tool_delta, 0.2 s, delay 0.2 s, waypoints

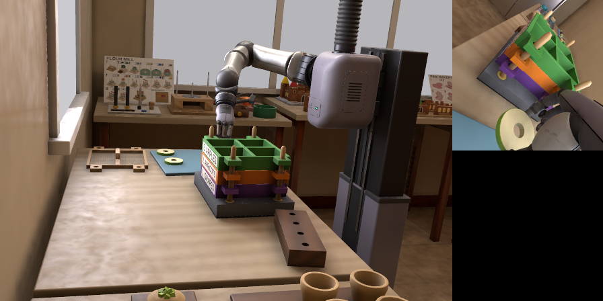R 25 331 1353, 0 100 0, -2 0 -100, 35, tips 13 6 105, 13 71 105, 5 37 56, -8 34 51. Base. Camera 420, 2 25 97, 100 -7 0

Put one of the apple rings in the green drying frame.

R527568411500500516485t500504500i501496500m500500501r500500500 B500500500
